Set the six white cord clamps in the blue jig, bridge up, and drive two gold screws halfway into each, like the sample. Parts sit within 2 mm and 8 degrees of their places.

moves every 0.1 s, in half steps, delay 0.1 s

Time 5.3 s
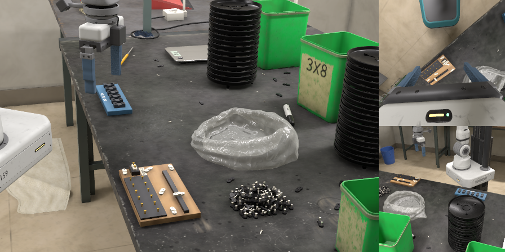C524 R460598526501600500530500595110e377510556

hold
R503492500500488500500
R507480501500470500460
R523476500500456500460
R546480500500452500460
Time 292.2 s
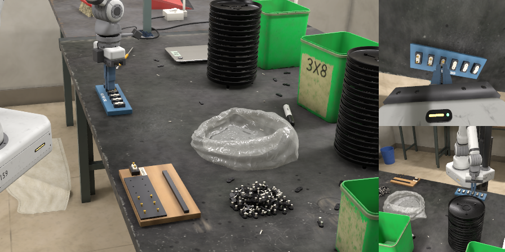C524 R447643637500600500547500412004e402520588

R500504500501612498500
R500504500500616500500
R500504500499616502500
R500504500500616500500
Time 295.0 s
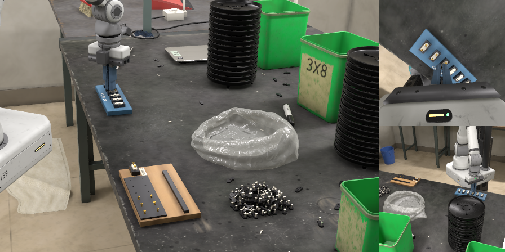C524 R447643637500600500588500452004e402520588

hold
hold
R500500500
R500498500
hold
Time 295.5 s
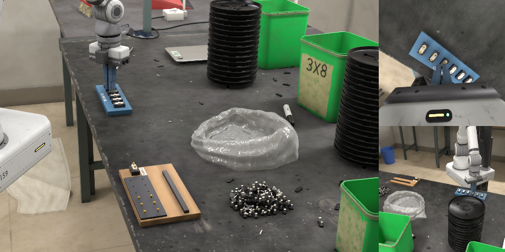C524 R447643637500600500587500451004e402520588

R498498499500502500510
R500498500500502500506
hold
hold
R500500500500492500500
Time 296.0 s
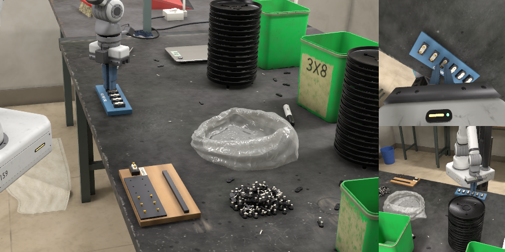C524 R447643637500600500587500450009e402519588

R500500500500450500500
R500500500500406500500
R500500500500384500500
R500498500500380500500
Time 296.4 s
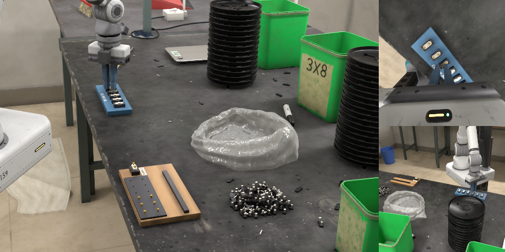C524 R447643637500600500600500493009e402519588

R500498500500380500500
R500500500500380500500
R500500500502378501500
R500500500500378503500
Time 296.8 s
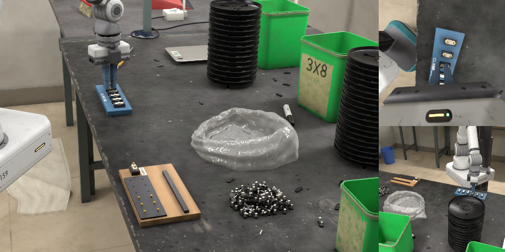C524 R447643637501600500569500573009e402519588

R501500498500380500500
R500500500500380500500
R500500500500380500500
R500500500500378500500
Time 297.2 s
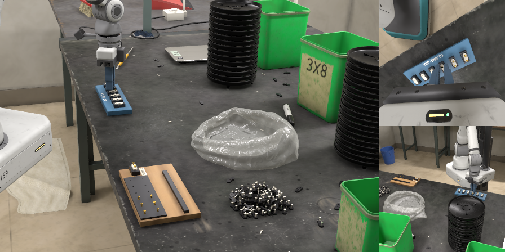C524 R447643637500600500487500599009e402519588

R500500500500378500500
R500500500500380500500
R500500500499380502500
R500500500499380502500
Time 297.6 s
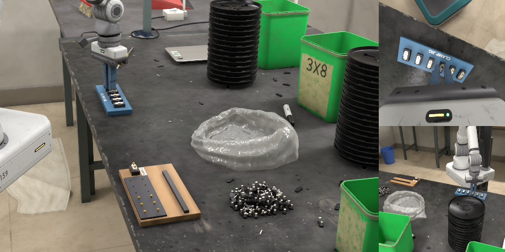C524 R447643637500600500415500553009e402519588

R500500500500380500500
R500500500502378501500
R500498500500378500500
R500500500500388500500
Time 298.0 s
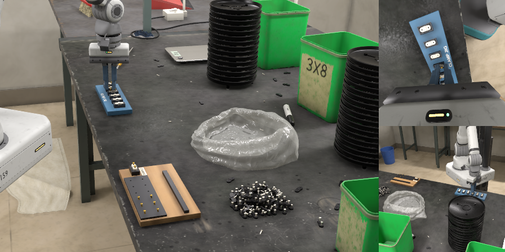C524 R447643637500600500405500468009e402519588

R500500500500428500500
hold
R500500500500496500500
hold
